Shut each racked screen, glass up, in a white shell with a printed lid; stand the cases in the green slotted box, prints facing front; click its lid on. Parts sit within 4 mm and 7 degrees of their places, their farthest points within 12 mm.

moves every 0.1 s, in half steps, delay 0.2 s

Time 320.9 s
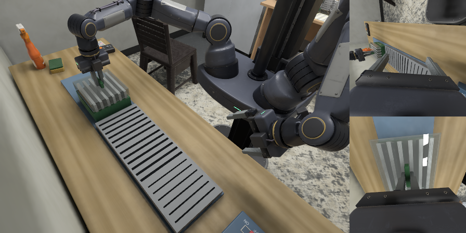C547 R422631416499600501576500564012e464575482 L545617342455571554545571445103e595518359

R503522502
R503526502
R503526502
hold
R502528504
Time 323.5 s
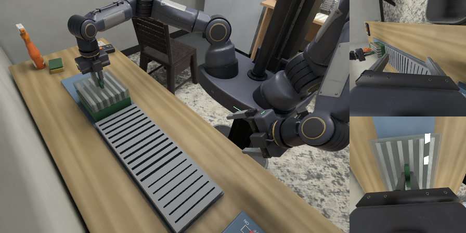C547 R422631416499600501577500564012e464575482 L544616342455571554545571445103e596518359

R496494495e493510475
R501506498
R503510502
hold
R505500503
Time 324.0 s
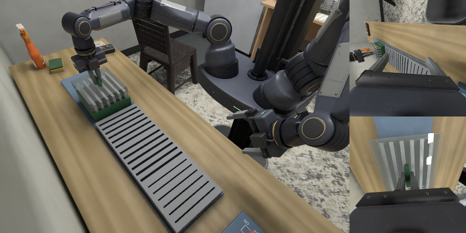C547 R421629415502600503576496564012e463575479 L544616342455571554545571445103e595518359

R507500504
R507502504496500502500
R507504504494500506500
R505504503
R503504502
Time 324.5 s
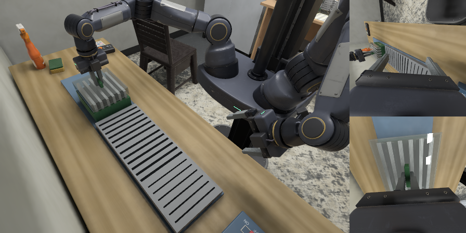C547 R422630416501600502577498564012e464575481 L544616342455571554545571445103e595518359

hold
hold
hold
R503506502
R503512502
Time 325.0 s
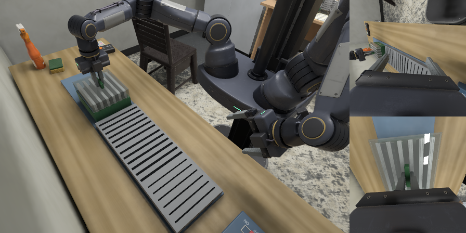C547 R422631416499600500577500564012e464575483 L544616342455571554545571445103e595518359

R503516502
R503520502
R503528502
R503532502
R503536502
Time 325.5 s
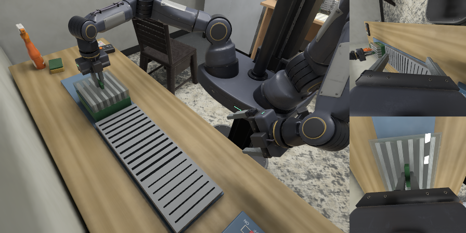C547 R422632416499600500577500564012e464576482 L545616342455571554545571445103e595518359

R503540502
hold
hold
hold
R502538504
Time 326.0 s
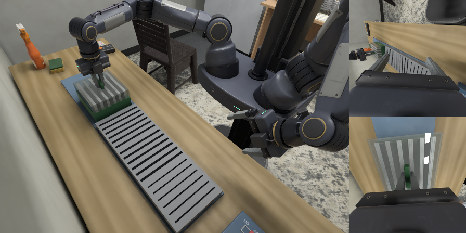C547 R422633416499600501577500564012e464576482 L545617342455571554545571445103e595518359

R502542504
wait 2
R502530504
R502518504
R502508504e500508504
R503498502e499506502
R503494502
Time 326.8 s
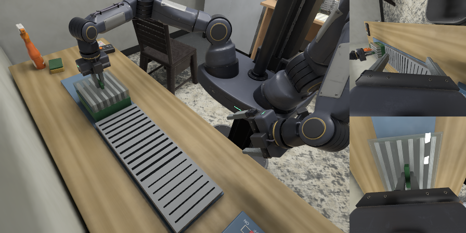C547 R422633416499600501577500564012e464576482 L545617342455571554545571445103e595518359

R503492502
hold
R503494502
hold
hold
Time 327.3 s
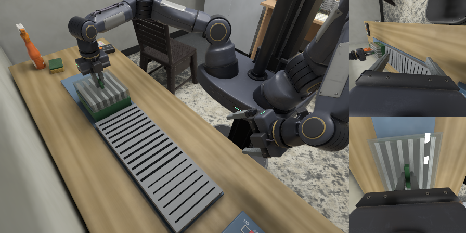C547 R422632416499600500577500564012e464576483 L544616342455571554545571445103e595518359

R502488501
R502480501
R499476497504500498500
R496482495506500494500
R496496495
R499506497
R502508501
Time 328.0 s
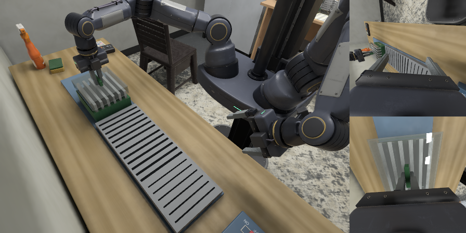C547 R422629416502600503577497564012e464574480 L545616342455571554545571445103e595518359

R503506502
R504502505
R508500507
R508502507498500503500
R507504504494500506500
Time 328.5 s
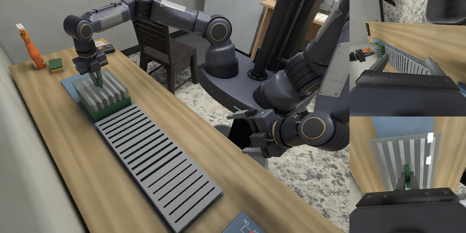C547 R421631415502600503576496564012e463575479 L544616342455571554545571445103e595518359

R503506502
R502504501
hold
hold
R502510501
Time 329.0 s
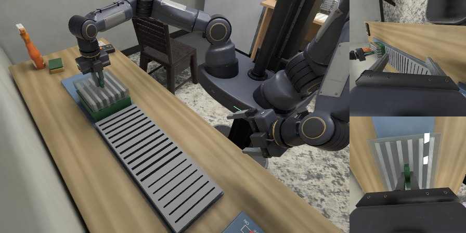C547 R422632416499600500577501564012e464575483 L545616342455571554545571445103e595518359

R503516502
R503520502
R503520502
R503524502e498518503
R503530502e496522502
R503534502
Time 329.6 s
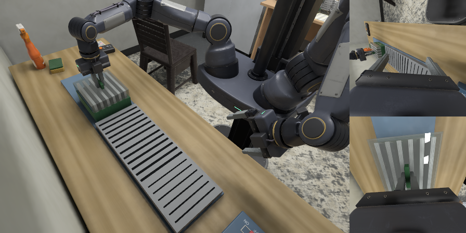C547 R422633416500600500577500564012e464576482 L545616342455571554545571445103e595518359

R503536502
hold
hold
R505542503
R505546503
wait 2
R505532503
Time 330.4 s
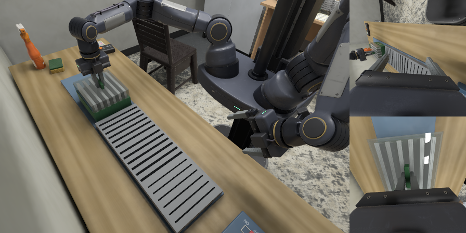C547 R422633416499600500577501564012e464577482 L545617342455571554545571445103e595518359

R505518503
R505508503
R505500503
R505496503
R503494502
hold
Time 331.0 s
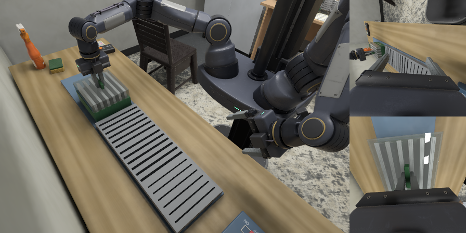C547 R422633416499600500577500564012e464576483 L544617342455571554545571445103e595518359

R503494502
hold
hold
R503488502
R502480501
R499476497504500498500
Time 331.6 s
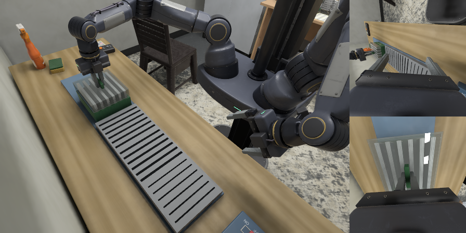C547 R422632416500600500577500564012e464575483 L544616342455571554545571445103e595518359

R494480494506500494500
R496494495e493510475
R499506497
R503510502
R503504502
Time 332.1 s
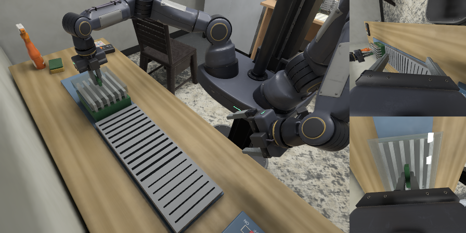C547 R421629415503600503577496564012e464575478 L544616342455571554545571445103e595518359

R505500503
R507500504
R508502507498500503500
R506504506496500507500
R505506503
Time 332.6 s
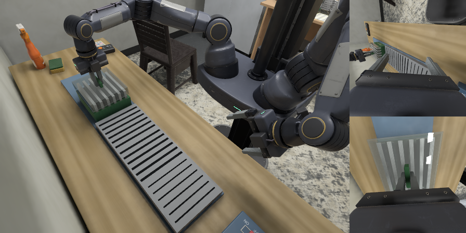C547 R422631416503600503577496564012e463576480 L544616342455571554545571445103e595518359

R502506501
hold
hold
R502510501
R502516501
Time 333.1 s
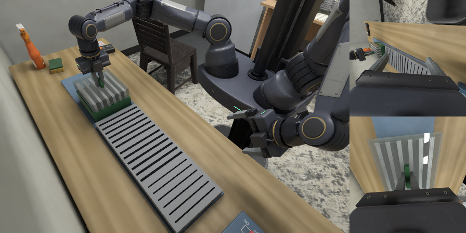C547 R422632416499600500577500564012e464575483 L545616342455571554545571445103e595518359

R503522502
R503520502
R503526502
R503532502
R503534502
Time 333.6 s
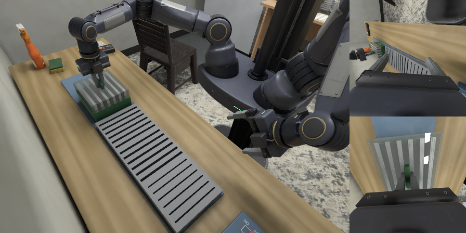C547 R422633416500600500577500564012e464576482 L545616342455571554545571445103e595518359

R503538502
hold
hold
R503544502
R503548502
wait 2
R503534502
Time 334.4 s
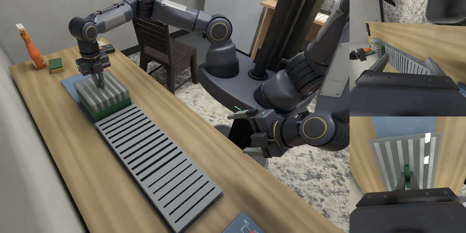C547 R422633416499600500577500564012e464576482 L545616342455571554545571445103e595518359

R503520502e501512507
R503508502e499508502
R503500502
R503496502
R503494502
hold
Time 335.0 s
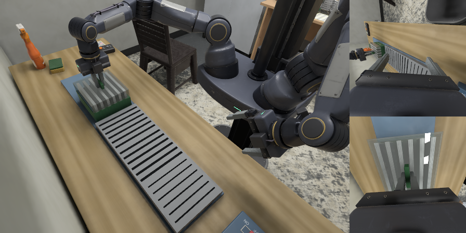C547 R422633416500600501577500564012e464576482 L544617342455571554545571445103e595518359

hold
hold
R504490500
R506484497
R504480493502500497500
R500484491504500493500
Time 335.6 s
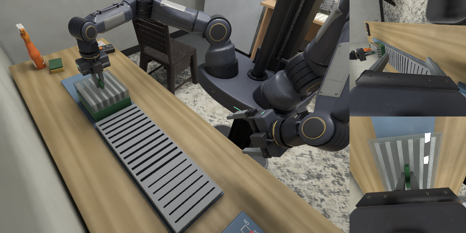C547 R422632416499600501577500564012e464576482 L544616342455571554545571445103e595518359

R497496494
R499506497
R502508501
R503506502
R507502504
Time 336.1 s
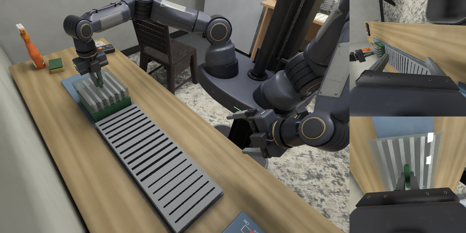C547 R422630414503600503577496564012e463575479 L544616342455571554545571445103e595518359

R509500505
R507502504498500503500
R506504506495500504500
R505504503
R505504503499500502500
